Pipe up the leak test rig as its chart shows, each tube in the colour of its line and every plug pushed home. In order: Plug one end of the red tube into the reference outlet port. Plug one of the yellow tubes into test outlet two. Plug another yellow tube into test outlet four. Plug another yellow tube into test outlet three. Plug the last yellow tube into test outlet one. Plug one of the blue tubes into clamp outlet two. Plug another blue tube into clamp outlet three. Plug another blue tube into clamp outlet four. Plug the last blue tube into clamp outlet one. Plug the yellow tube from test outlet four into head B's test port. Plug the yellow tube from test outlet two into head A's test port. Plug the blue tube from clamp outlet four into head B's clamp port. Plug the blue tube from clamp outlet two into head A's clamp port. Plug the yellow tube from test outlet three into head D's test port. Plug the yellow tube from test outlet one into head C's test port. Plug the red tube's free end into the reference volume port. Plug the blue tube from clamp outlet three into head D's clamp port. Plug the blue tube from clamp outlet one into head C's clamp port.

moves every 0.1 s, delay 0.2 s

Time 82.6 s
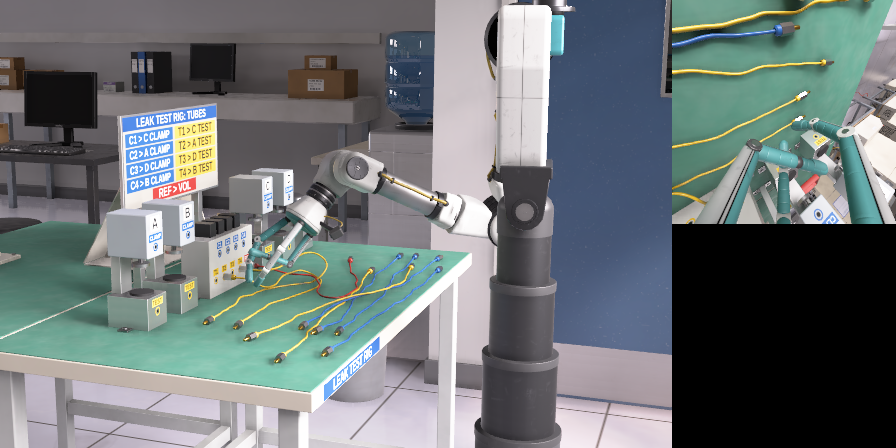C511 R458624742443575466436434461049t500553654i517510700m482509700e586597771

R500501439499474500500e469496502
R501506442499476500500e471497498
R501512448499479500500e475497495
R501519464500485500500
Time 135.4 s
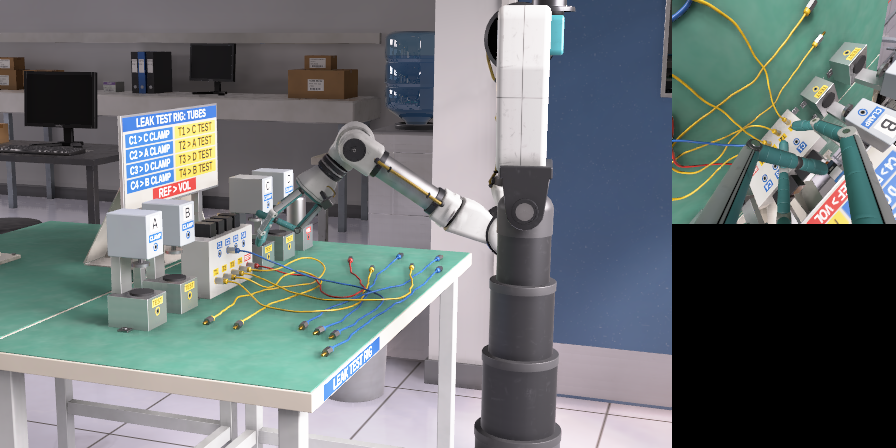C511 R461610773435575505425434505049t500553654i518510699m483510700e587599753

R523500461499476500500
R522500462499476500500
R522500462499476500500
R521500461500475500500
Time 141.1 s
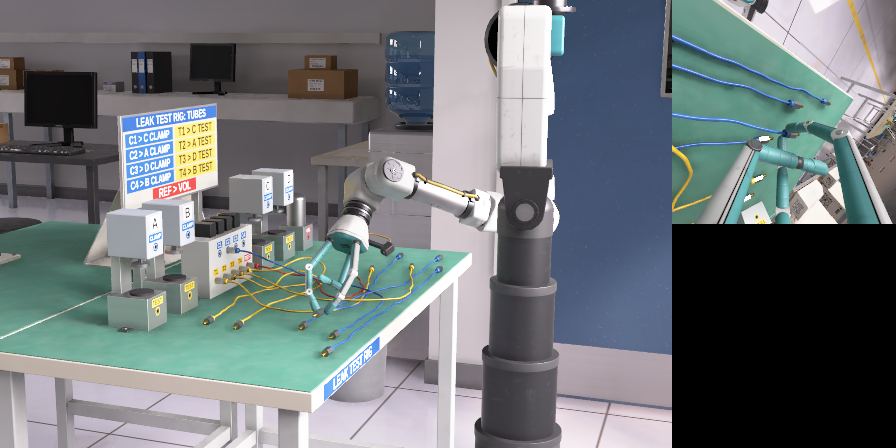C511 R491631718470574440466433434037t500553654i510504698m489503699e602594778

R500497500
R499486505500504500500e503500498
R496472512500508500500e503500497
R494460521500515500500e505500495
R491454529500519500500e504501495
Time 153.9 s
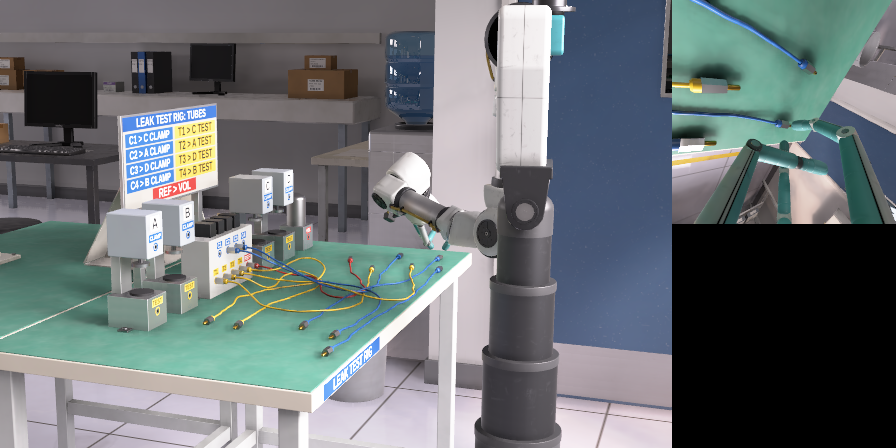C511 R561634868529574560533433567049t500553654i518510700m483510699e583599747

hold
R500501499
hold
hold
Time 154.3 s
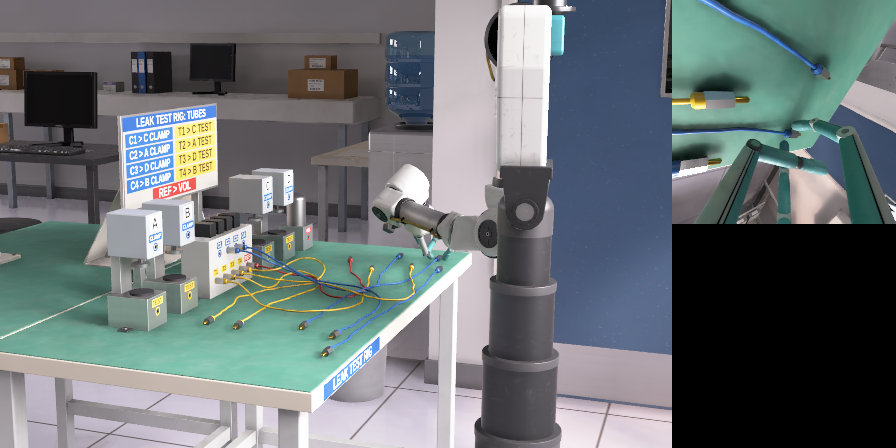C511 R561640868530574560533433566049t500553654i518510700m483510699e583599747

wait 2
Ri494497500m504497501
Ri490495498m508495499
Ri490495498m509495498
Ri489494496m510494497
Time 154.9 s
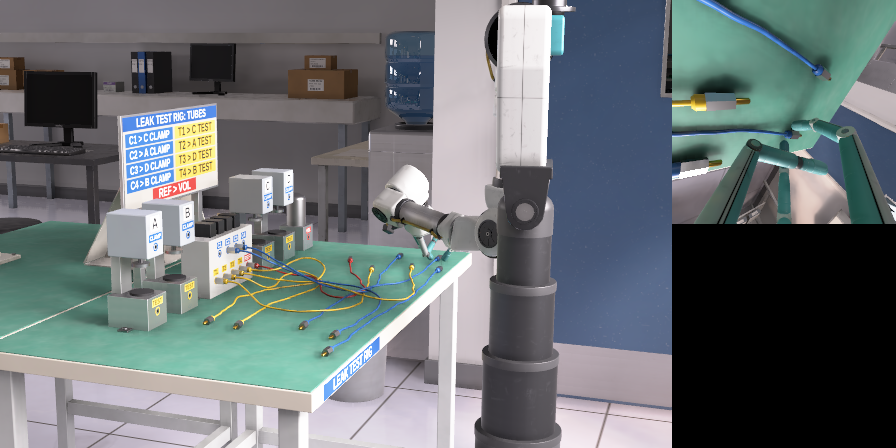C511 R561640868530574560533433566048t500553654i517509700m484510700e583599746

Ri489494496m511494496
R501499499
Rm510496496
hold
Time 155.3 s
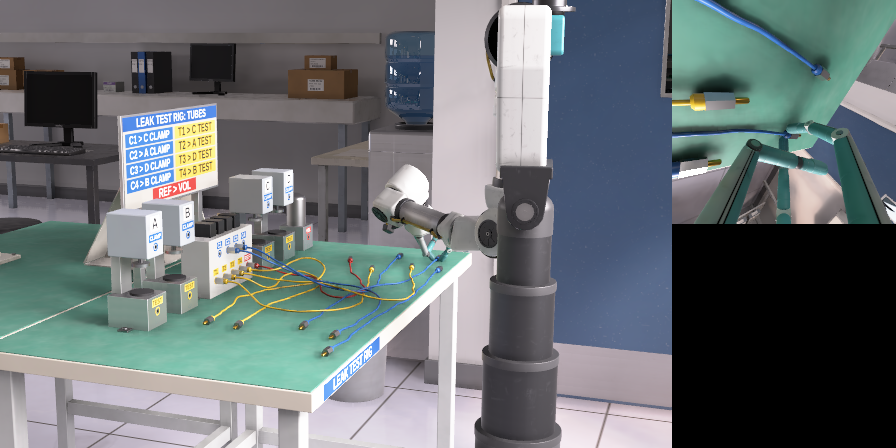C511 R561640869530574560533433566038t500553654i510505699m489505699e583599747

Ri491497497
hold
hold
R501499499
R501498499
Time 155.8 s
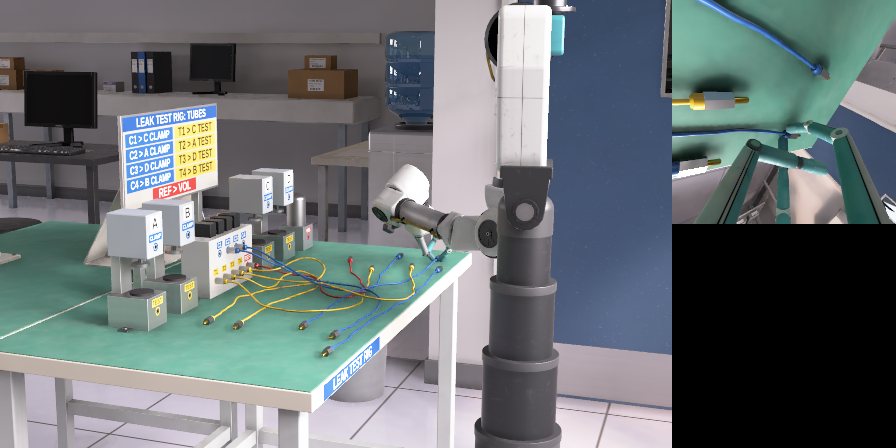C511 R561640869530574560533433566037t500553654i510504699m490504698e583599747

R501495499
R500492499e501501505
R500487499e501500506
R501483499
R501478499
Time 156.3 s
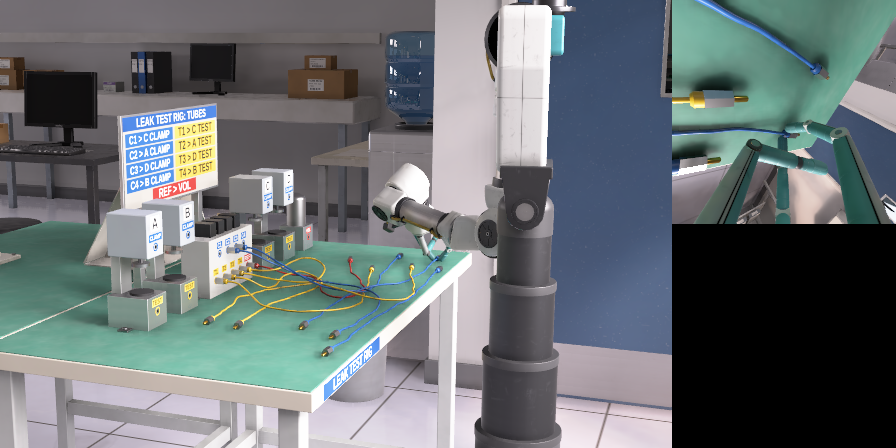C511 R561639869530574560533433566037t500553654i510503698m490503698e583599747

R500476499
R500481499
hold
hold
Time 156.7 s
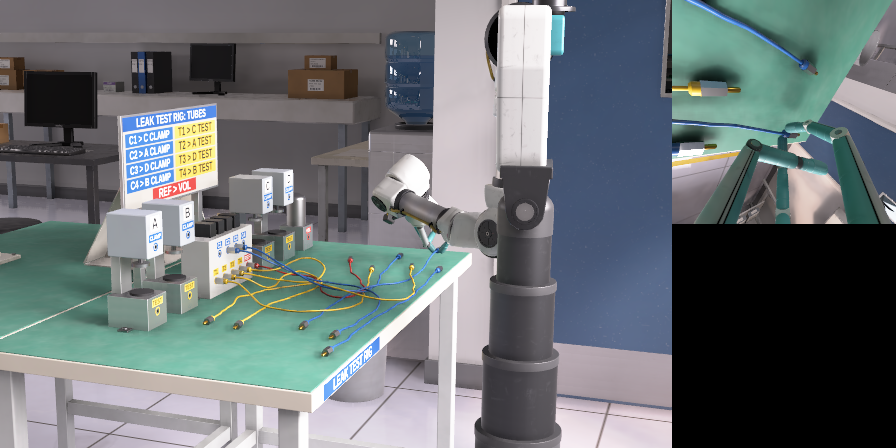C511 R561633869530574560533433566037t500553654i510503698m490503698e583599748

hold
hold
R495485495500497500500
R489471491500493500500
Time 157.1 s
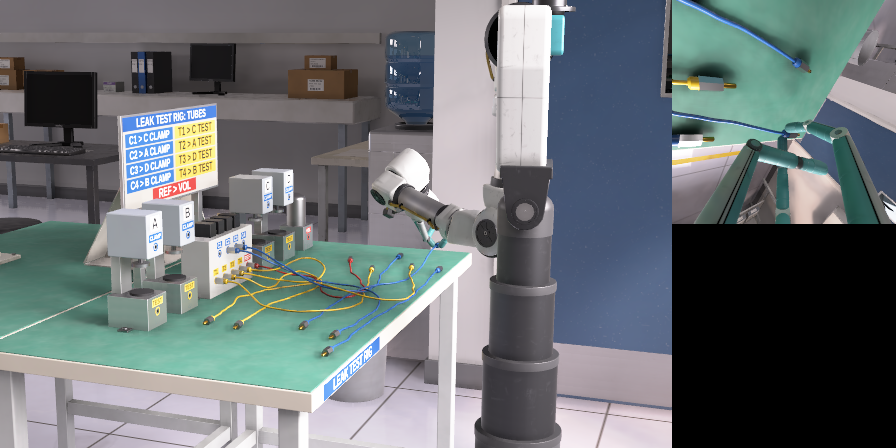C511 R561631869530574560533433566037t500553654i510503698m490503698e582599748

R479457484500486500500
R472452479499482500500e502500497
R463457473499478500500e504501495
R458466470500477500500
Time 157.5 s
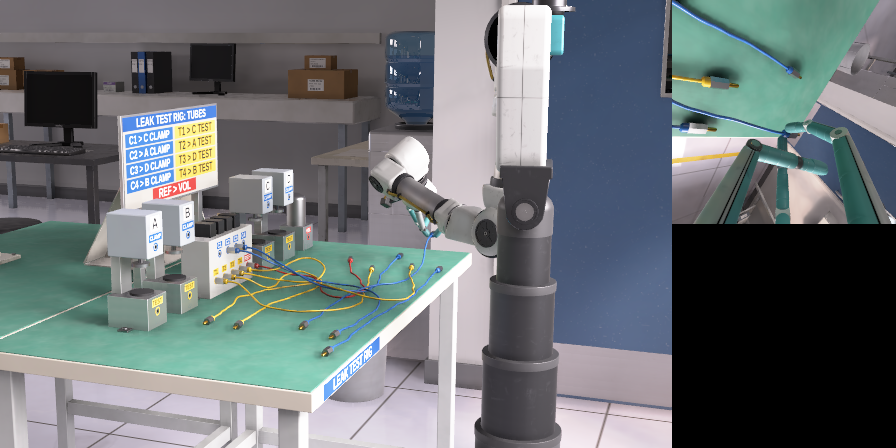C511 R556622866524574563527433569037t500553654i510503698m490503698e582599747

R454480468500476500500
R453488468500475500500
R454495469499475500500
R455498470499475500500
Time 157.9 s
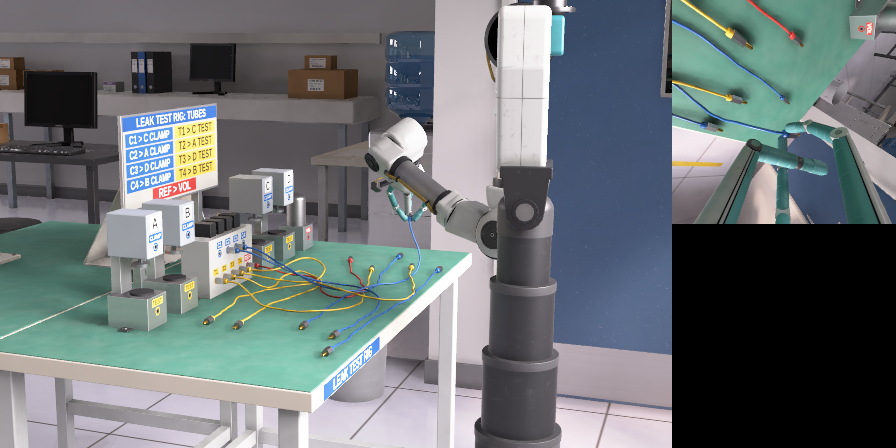C511 R541612857507574567508433574037t500553654i510503698m490503698e583599744

R456498471499475500500e514500497
R456499471500475501500e515500500
R457498471500475501500
R457499472500475501500
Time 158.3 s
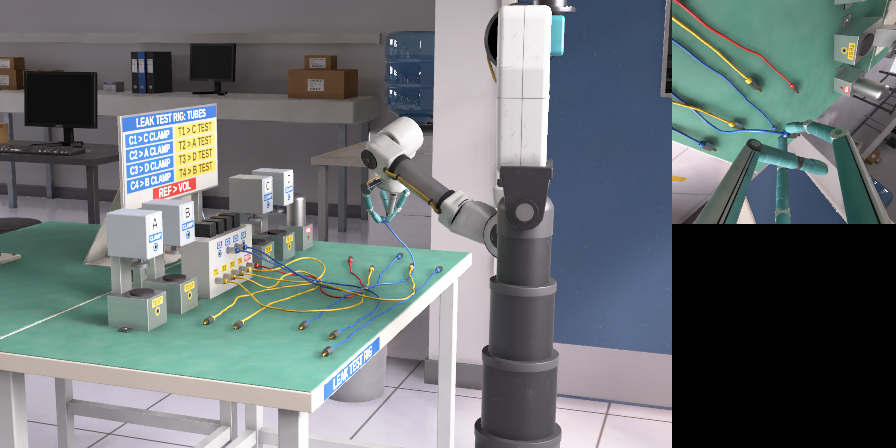C511 R525611847488575565486434574037t500553654i510503698m490503698e586599741

R457499472499475500500
R457499472499475500500
R457498472499475500500
R456498473500475500500
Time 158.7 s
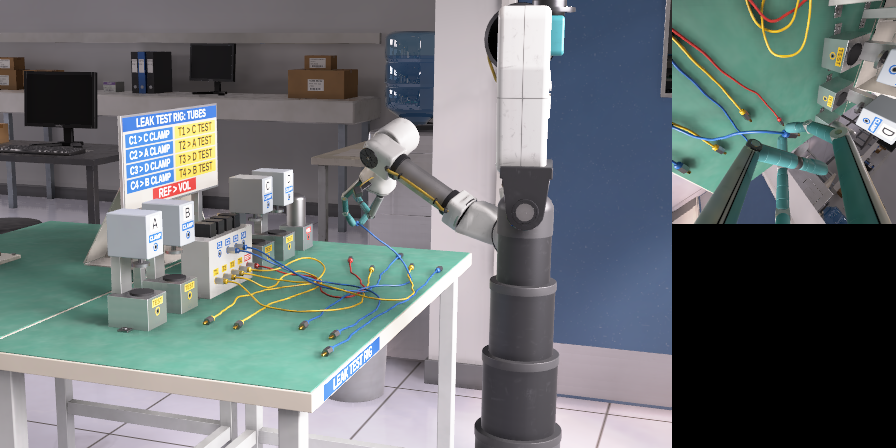C511 R509611838471575559466434567037t500553654i510503698m490503698e590599741

R454498472500475501500
R453499471500475501500
R451499470499475500500
R449499469499475500500
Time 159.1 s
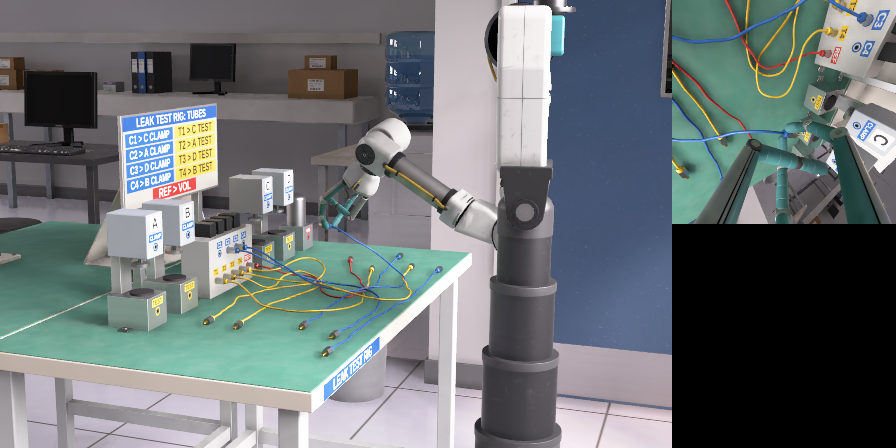C511 R493611828456575549449434555037t500553654i510503698m490503698e590599746

R447499468499475500500
R445501468499476500500
R449508473500479500500
R456515481500483500500
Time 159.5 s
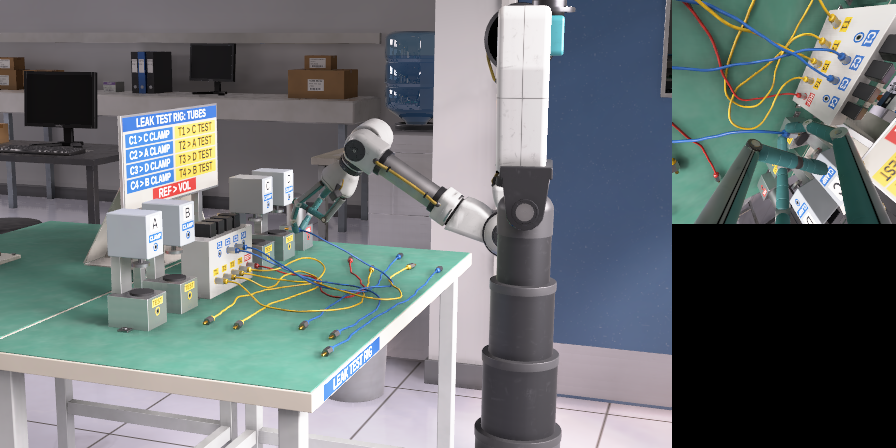C511 R475611817444576534435435539037t500553654i510503698m490503698e586599753

R466518491500489501500
R475516498
R485510501
hold
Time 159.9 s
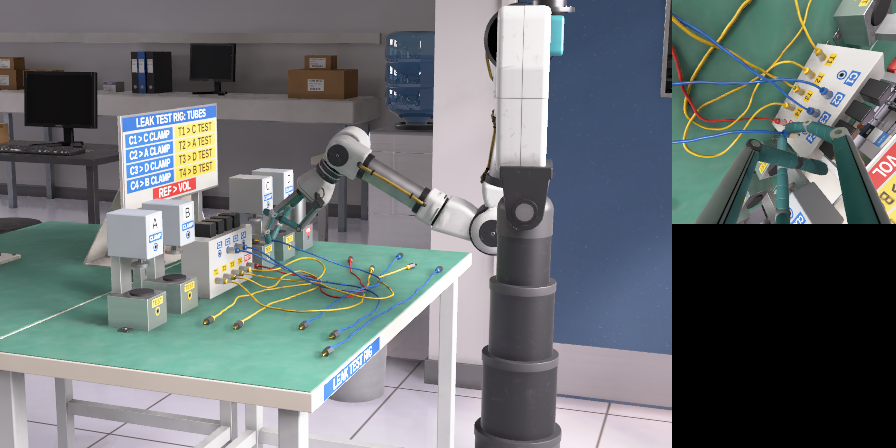C511 R460616811439576523429435527037t500553654i510503698m490503698e580598759

hold
hold
hold
R498498500
R495497501
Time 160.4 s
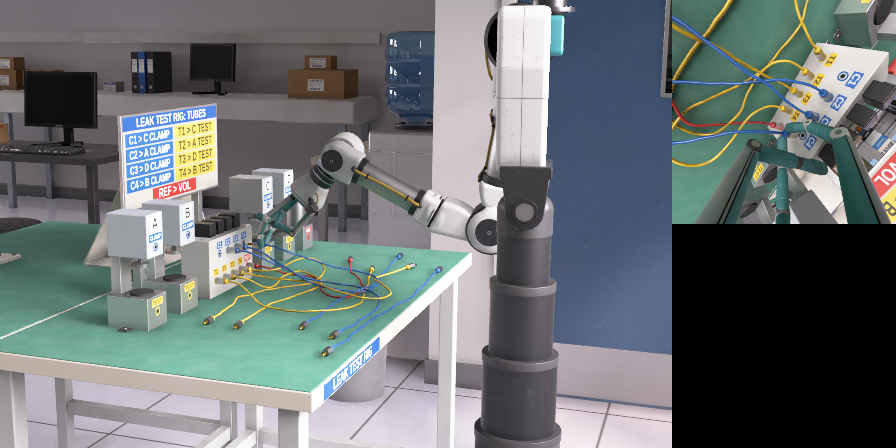C511 R457618811439576523429435526037t500553654i510503698m490503698e578598760

R493497501
R494498501
R496498501
R497498501
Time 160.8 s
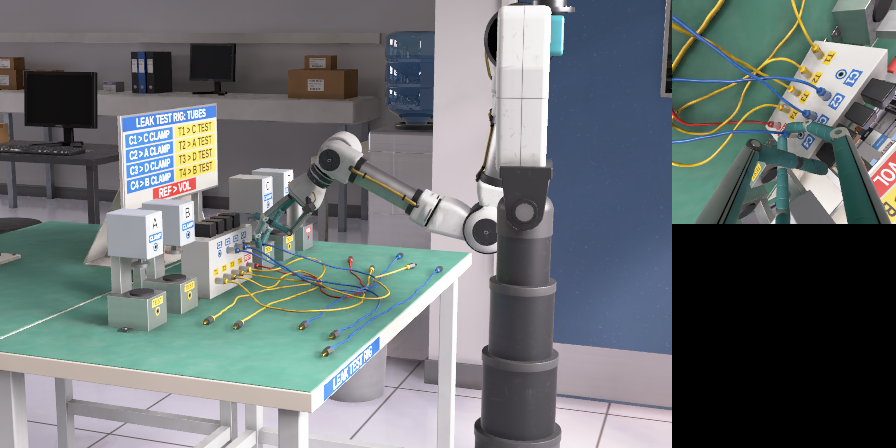C511 R455618812439576523429435526037t500553654i510503698m490503698e577598760

R497498501
R496498501
R496498500
R496497500
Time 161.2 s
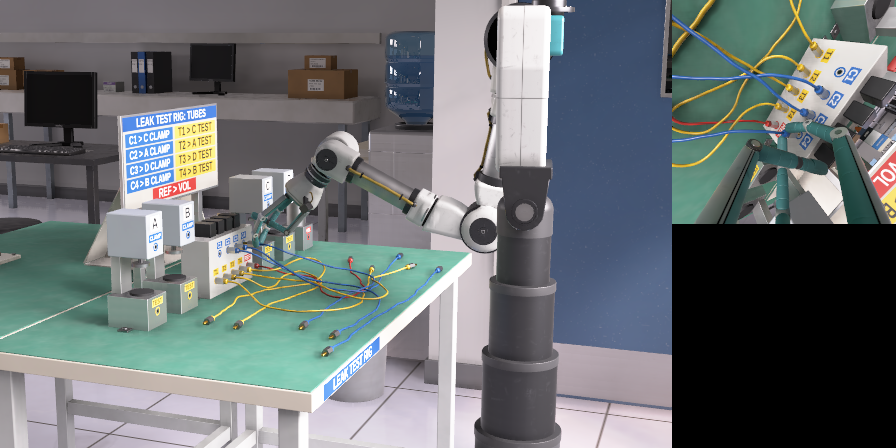C511 R454618813439576523429435526037t500553654i510502698m490503698e575598761

hold
hold
hold
Ri488500498m513499498
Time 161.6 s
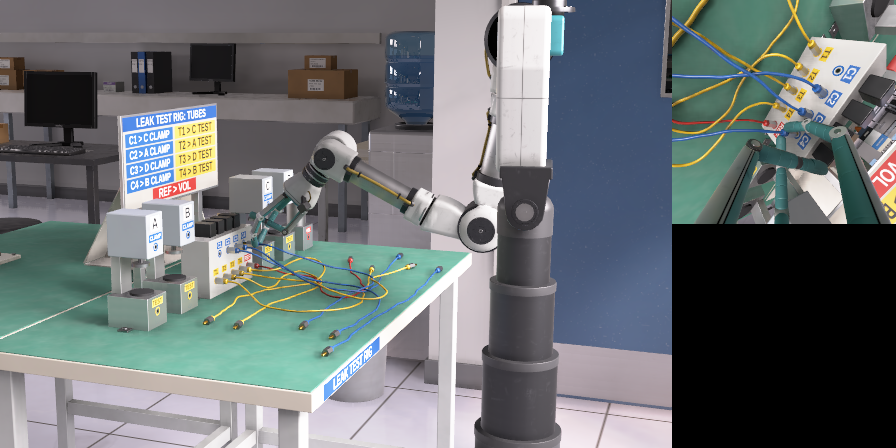C511 R453618813439576523429435526036t500553654i510500698m490501697e574598761

Ri482501496m516502498
Ri480504495m518506498
Ri477503493m520504496
Ri477502492m523502493
Ri477502492m524502492
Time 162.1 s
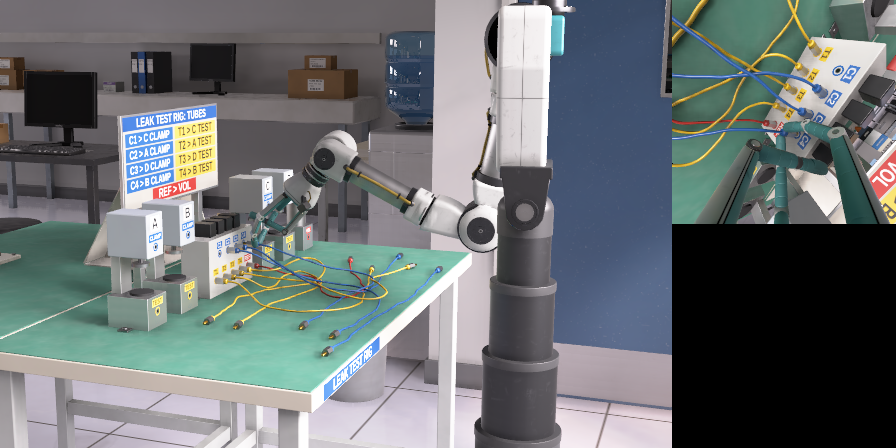C511 R453618813439576523429435526035t500553654i509500699m489501699e574597761

hold
hold
hold
R496498500
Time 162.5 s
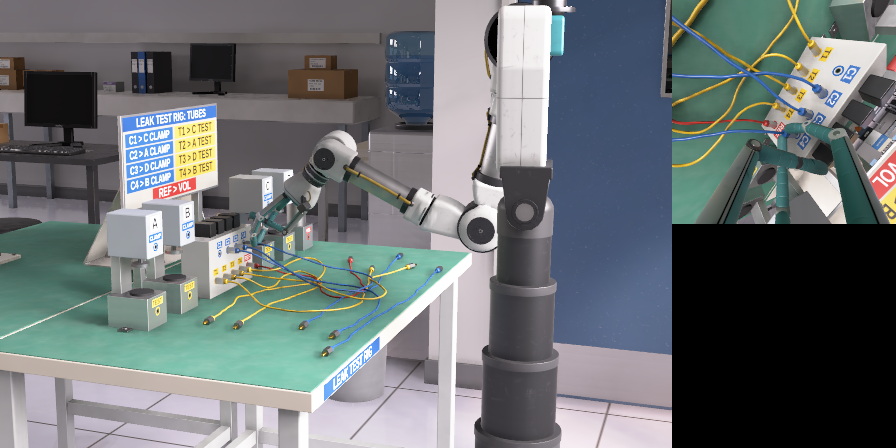C511 R453618813439576523429435526036t500553654i508503699m490503700e574597761

R494498501
R492497502
R490497502
R489497503
R488497503
